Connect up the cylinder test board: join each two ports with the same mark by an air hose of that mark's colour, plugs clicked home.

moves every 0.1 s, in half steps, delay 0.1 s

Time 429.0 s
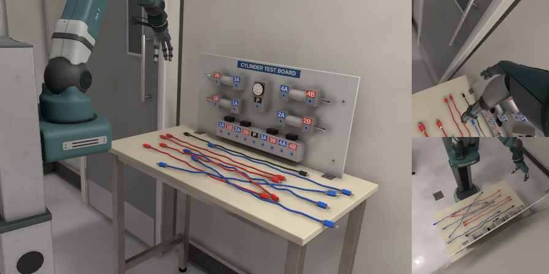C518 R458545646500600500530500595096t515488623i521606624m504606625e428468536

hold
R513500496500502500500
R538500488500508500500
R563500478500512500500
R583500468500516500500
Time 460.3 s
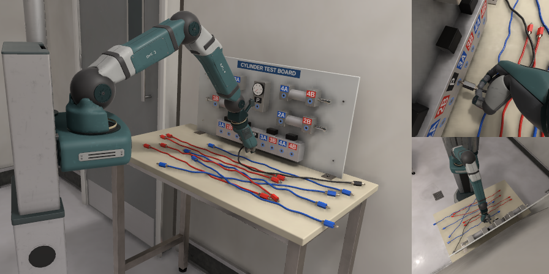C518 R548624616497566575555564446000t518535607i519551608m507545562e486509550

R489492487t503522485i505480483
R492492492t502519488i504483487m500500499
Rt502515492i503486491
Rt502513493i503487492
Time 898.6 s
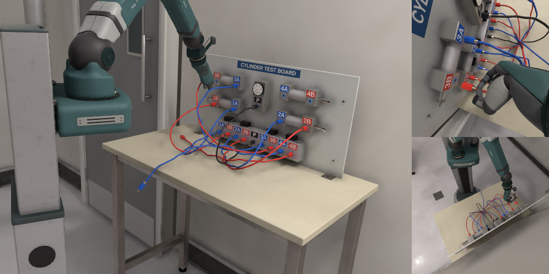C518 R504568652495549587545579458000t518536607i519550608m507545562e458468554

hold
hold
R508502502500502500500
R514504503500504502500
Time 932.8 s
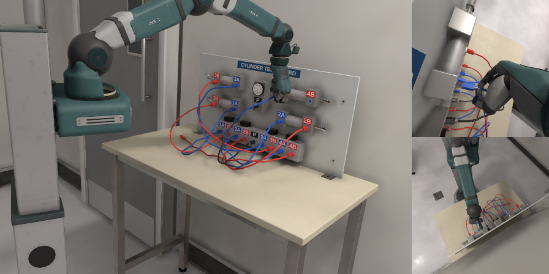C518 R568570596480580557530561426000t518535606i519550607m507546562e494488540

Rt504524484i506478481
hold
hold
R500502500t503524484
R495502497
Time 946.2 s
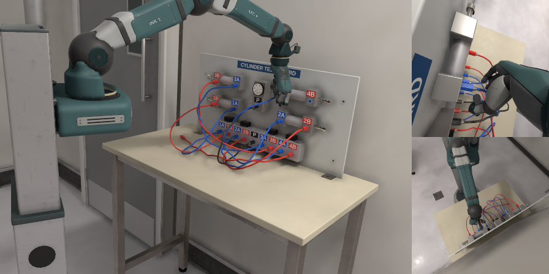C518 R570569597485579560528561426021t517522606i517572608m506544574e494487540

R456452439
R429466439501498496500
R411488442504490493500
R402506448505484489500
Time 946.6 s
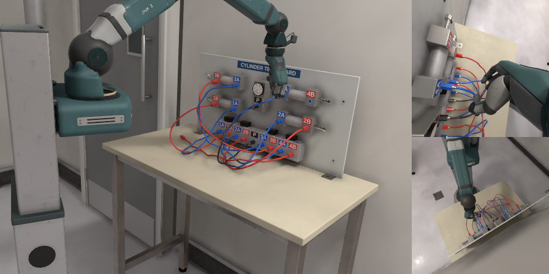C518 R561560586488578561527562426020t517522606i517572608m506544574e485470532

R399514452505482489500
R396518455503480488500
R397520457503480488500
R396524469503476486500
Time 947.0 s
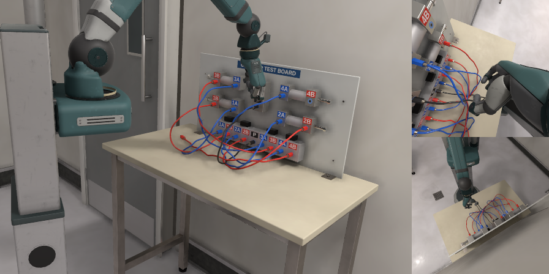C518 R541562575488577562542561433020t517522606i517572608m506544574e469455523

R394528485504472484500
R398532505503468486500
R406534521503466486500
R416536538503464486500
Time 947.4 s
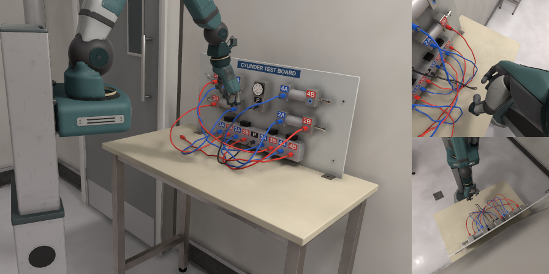C518 R519568572484577562561557445020t517522606i517572608m506544574e457448518

R424536549503464486500
R427534554503464488500
R427534558505464489500
R427534558505464489500
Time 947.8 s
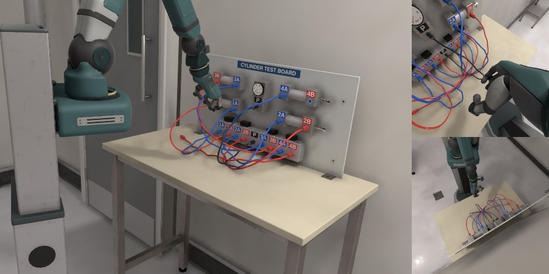C518 R502575580475577559578552465020t517522606i517572608m506544574e454449522

R427534558505464487500
R427534558507464487500
R426534557507464487500
R426534557507464489500
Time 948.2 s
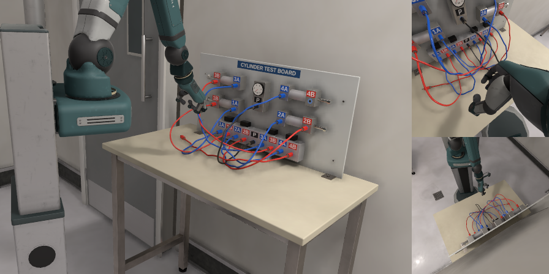C518 R488582591468578554589545489020t517522606i517572608m506544574e454452531

R426534557507464489500
R426536562507464487500
R430538565509464488500
R438542573510466486500
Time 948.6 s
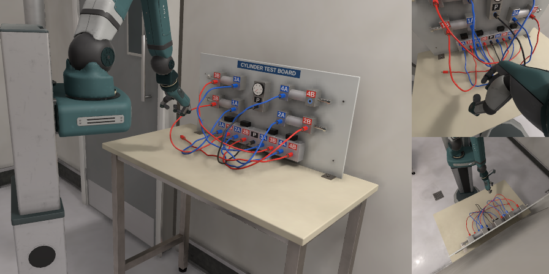C518 R472590603461578548592537515020t517522606i517572608m506544574e452457543

R450544584512468485500
R468546595512472485500
R486548602512476485500
R504546604512480485500
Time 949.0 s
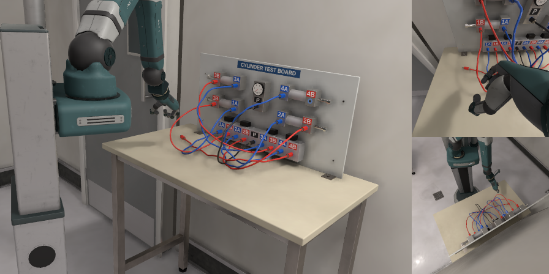C518 R462599619459579545589525539020t517522606i517572608m506544574e450468557

R517544603512484485500
R526544600510486484500
R533546597510488484500
R545548584510492486500
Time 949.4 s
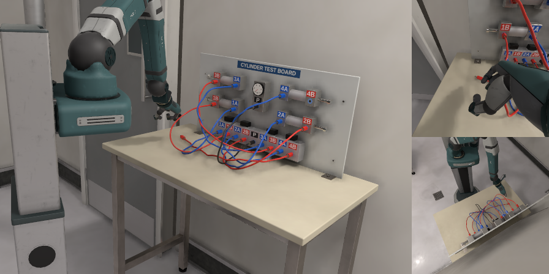C518 R464608640462581545585511551020t517522606i517572608m506544574e452483569

R560550563509498488500
R566544531506504491500
R563532504503508495500
R543516492502508499500
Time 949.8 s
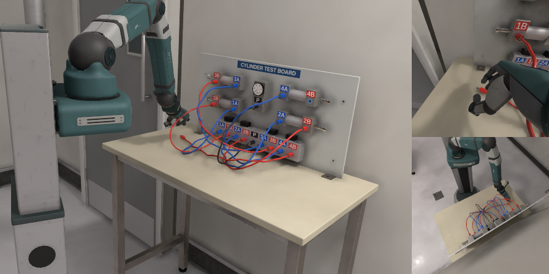C518 R474618654468581548584501554020t517522606i517572608m506544574e456498575

R520506495
hold
hold
hold
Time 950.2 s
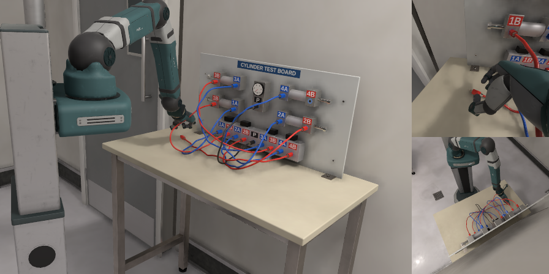C518 R480621653470581550586500552020t517522606i517572608m506544574e459500575

hold
R511516499502502500500t500504500i500495500
R521532497504506501500
R526542496503508503500i500495500
R523542498505508503500t500502500i500495500
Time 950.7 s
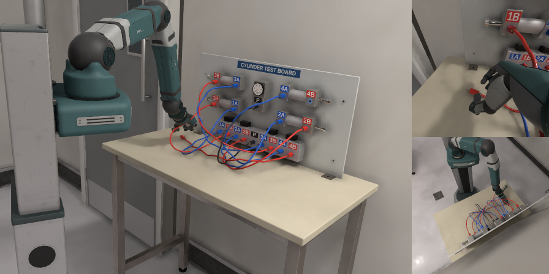C518 R482624653471580552587500550016t517525606i517569608m506544574e461503575

R519538497t500502500
R513534497502504500500i500497500
R506526500502502500500t500503500
R502520499t501500500
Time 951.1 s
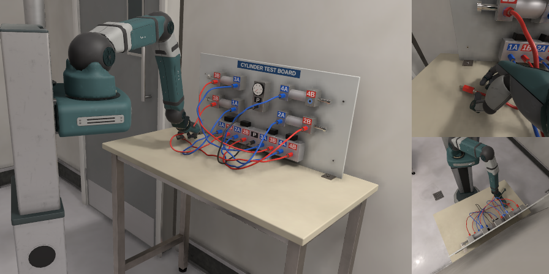C518 R486632653471579555589500546011t517528606i518564608m506544574e463511576

Rt501504498i501494497m500500498
Rt500501499i500498499m500500499
Rt500505498i501495498m500500498
Rt500500501i499503501m500500501
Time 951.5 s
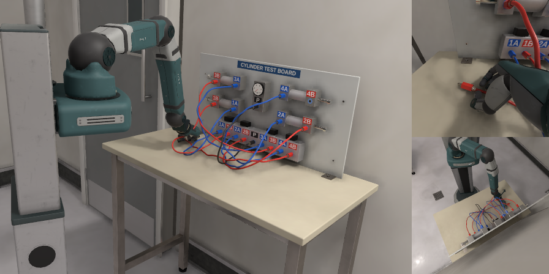C518 R486634653472579555589500546006t518530605i518561606m506543573e463514577

R498502500t500503501i500497501
Rt500503502i500497502
hold
Rt500504500i500495500
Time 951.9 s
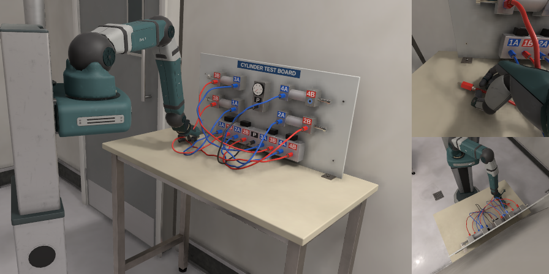C518 R486634653472579555589500546003t517533606i518559608m506543574e463514577

Ri501495500
Rt500503500i501495500
Ri501495499
Rt500503500i501494499
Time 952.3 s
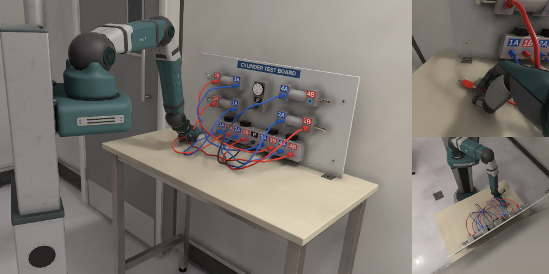C518 R486634653472579555589500546000t518536607i519555609m506543574e463514577

Rt500504499i501494498
R500500500t500504498i500495497
Rt501513492i502487491m500500498
Rt503521486i504480484m500500497
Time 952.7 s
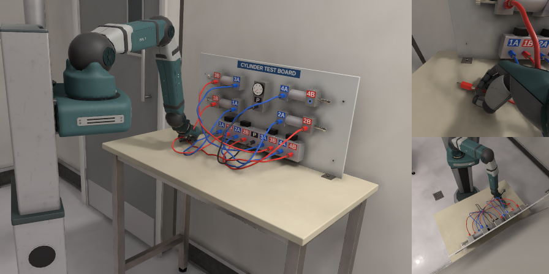C518 R486634653472579555589500546000t518536608i519553609m506543574e463514577

R498496500t502518488i504483487m500500497
R497476497t502516490i503486489m500500497
R494454492i503485489m500500497
R478442474501500502500m500500497
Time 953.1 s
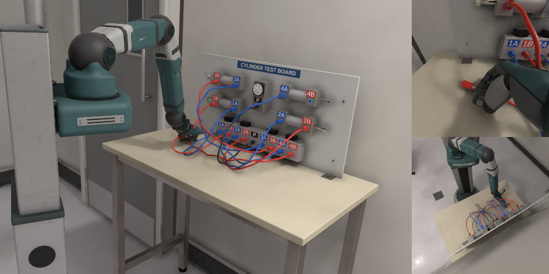C518 R486633652472579555589500546000t518537607i519552609m506544571e463512576

R457446452499500506500t502517489i503484488m500500497
R438464435498500508500t503519487i504482486m500500497
R431480423498498508500t503521485i504480484m500500497
R433492415498500508500t503524483i505479482m500500497
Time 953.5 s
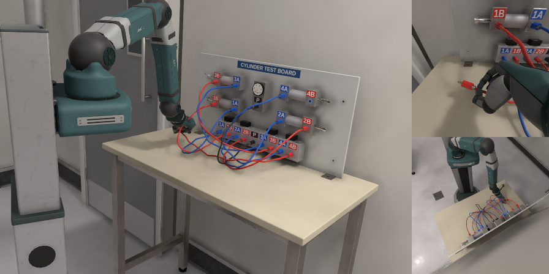C518 R479622643469578555589503546000t518537607i519552609m506544567e460499574

R436496411498500510500t504525482i506477480
R443498407498502510500m500501498
R450498403496504507500i506477480
R462498397496506507500m500501499
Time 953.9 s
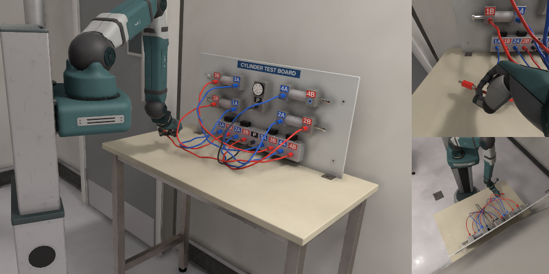C518 R466621624465577554589509545000t518537607i519552609m507544564e457492572

R473496396498508508500
R492490395498514510500
R515484399498522510500
R543478412498528510500
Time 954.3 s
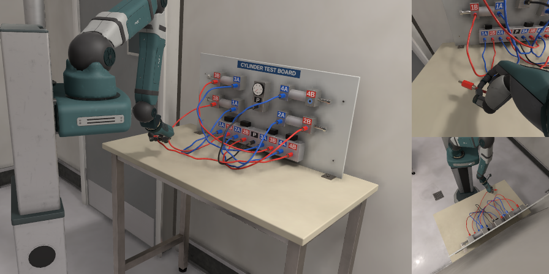C518 R460620605464576554590514541000t518537607i519552609m507545563e458490571

R566472426498534510500
R583468443498536510500
R592466453498536508500
R595464458499536506500
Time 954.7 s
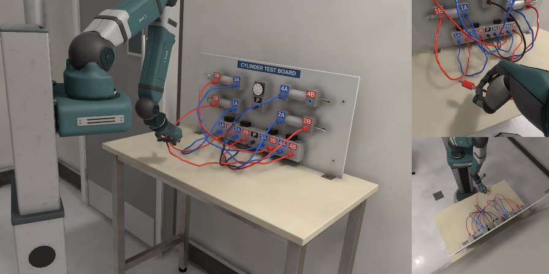C518 R473614587473575561596522517000t518537607i519552609m507545563e469484562

R596460456499534506500
R592456455498534508500
R588452452500534508500
R587448452500532506500
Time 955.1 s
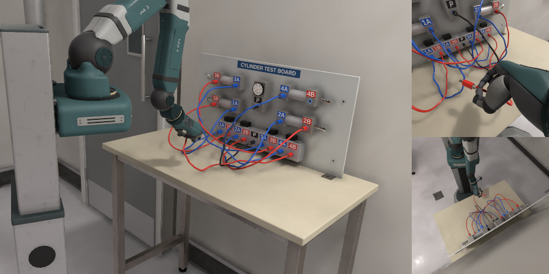C518 R493606579484574566596527492000t518538607i519552609m507545563e475473547

R585444449500532506500
R581442448500532506500
R577440447500530506500
R577440447500530506500
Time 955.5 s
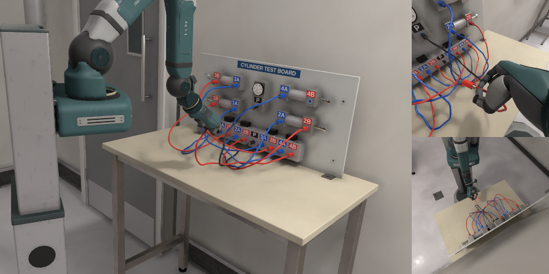C518 R510594569496573569590533471000t518538607i519552609m507545563e474461531

R581440450502528509500
R584442455502528509500
R588444461502526507500
R593450466502522507500
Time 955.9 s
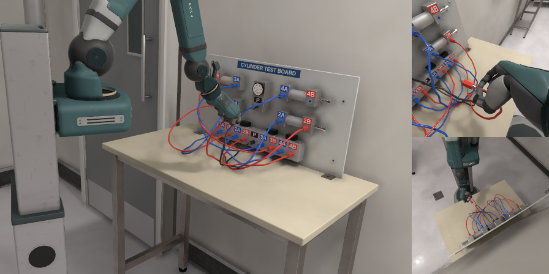C518 R527581560506572570580538453000t517538607i519552609m507545563e468454519

R600456474502520507500
R603464483502518507500
R607470494502516507500
R606476504503514505500
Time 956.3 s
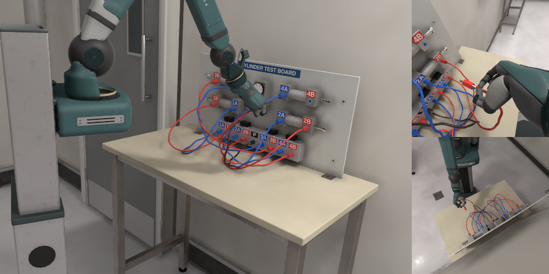C518 R547572555513571569570543442000t517538607i519552609m507545563e469453515

R605482516503510505500
R601492534503506505500
R592500550503504505500
R582504560501500502500
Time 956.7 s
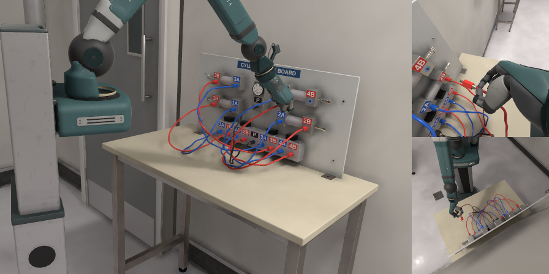C518 R569568559515570569563547438000t517538607i519552609m507545563e479460517

R569502561501496502500
R553500551
R538500537500498498500
R520498519500498498500
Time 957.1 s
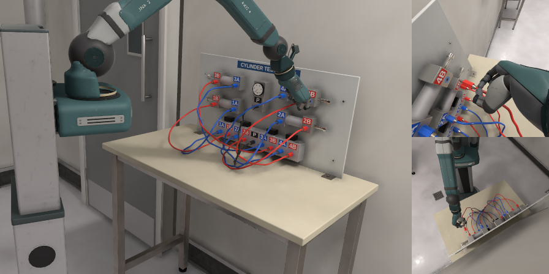C518 R584569571512570570562549439000t517538607i519552609m507545563e489470523

hold
R500498500
R500500500
hold
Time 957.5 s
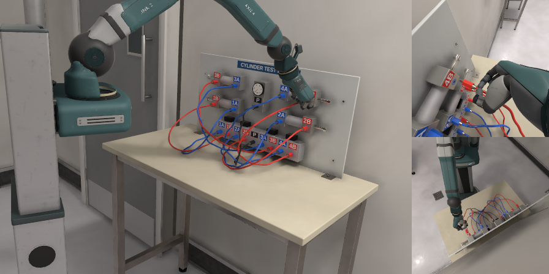C518 R586569574512570570563549440000t517538607i519552609m507545563e490472524

hold
hold
R501494504498490491500
R501492511496482484500
R503496511495486486500
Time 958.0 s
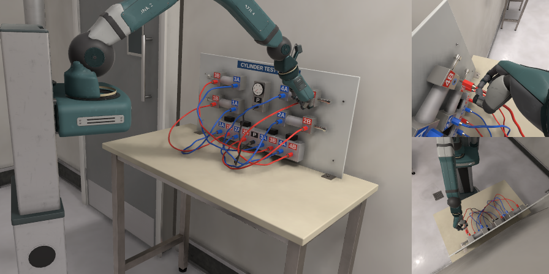C518 R587569574512570570564549440000t517538607i519552609m507545563e490472524

R504502507
R507506506
R507508506500500500500
R505508505
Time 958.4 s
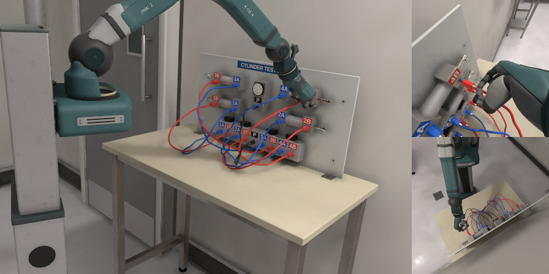C518 R588568576512571570572542445000t517538607i519552609m507545563e490472525

R505508505
R507502506
R507498506
R503496505
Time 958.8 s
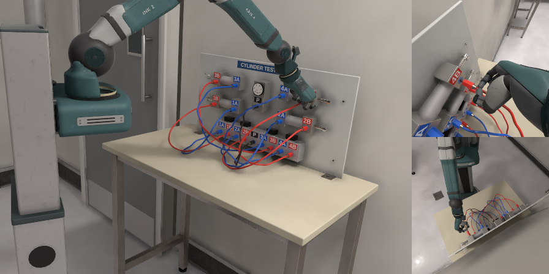C518 R589570577512571570572542445000t517538607i519552609m507545563e492474526

hold
hold
R503500503
hold
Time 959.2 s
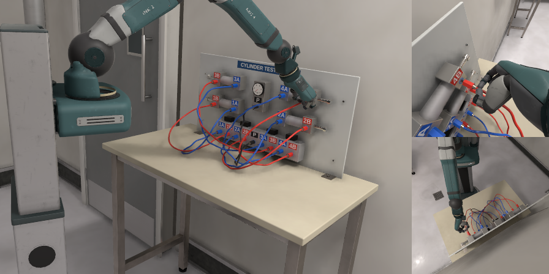C518 R589569577512571570572542445000t517538607i519552609m507545563e491474526

R507500506
R512500509500500502500
R514500512
R513502514
R514500516
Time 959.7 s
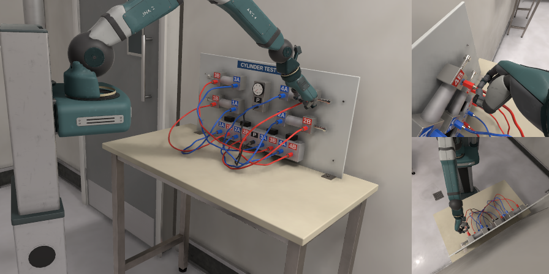C518 R590570578511571570571543445000t517538607i519552609m507545563e492476526

R518500519
R519500523502500500500
R520502526
R520498526i506477481
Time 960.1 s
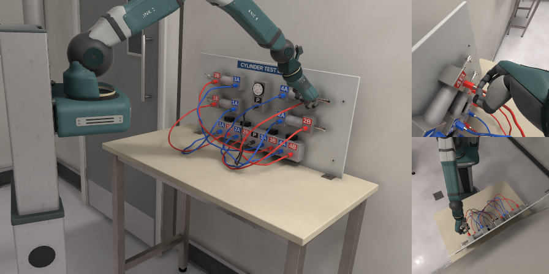C518 R591570579511571570571544445000t518538606i519552608m507545563e493477527

R524498529
R526498529
R522498526
R511498515
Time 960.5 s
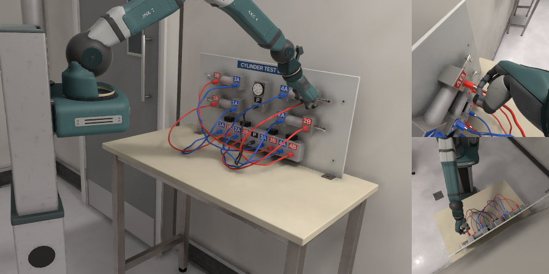C518 R591570579511570570570544445000t518538606i519552608m507545563e494478527

R499498504499498498500
R496498499
R497500497498498500500
R499500498
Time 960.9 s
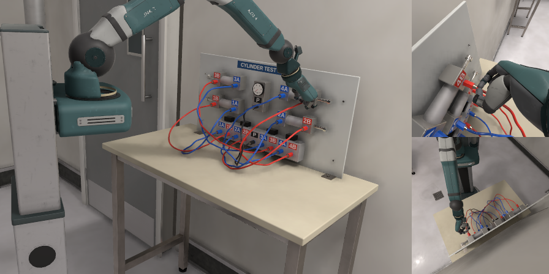C518 R591570579512570570571543445000t517538606i519552608m507545563e493476527

hold
hold
Rt503522485i505481484m500500501
Rt501506498i501497496m500498503
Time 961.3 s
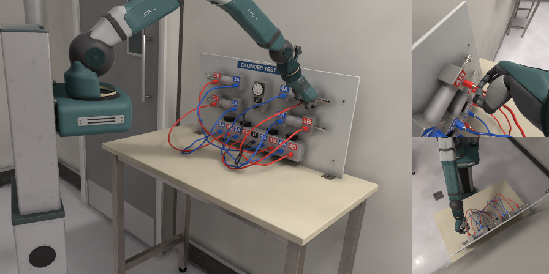C518 R590570579511571570572543445000t517538607i519552609m507545563e492476526

Rt498485503i497520502m500500506
Rt498477504i497525502m500499506
Rt498475502i496528501m500500505
Rt499484501i498514500m500500506
